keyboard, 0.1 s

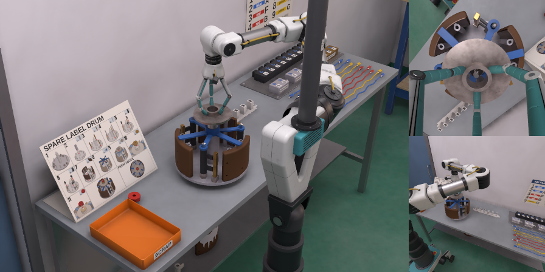R 40 1187 1932, 0 100 0, -90 0 43, 48, tips 0 -30 199, 27 15 199, -26 16 199. Base. Camera 1463, 0 56 83, 100 -1 0

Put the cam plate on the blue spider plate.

> f3 x15
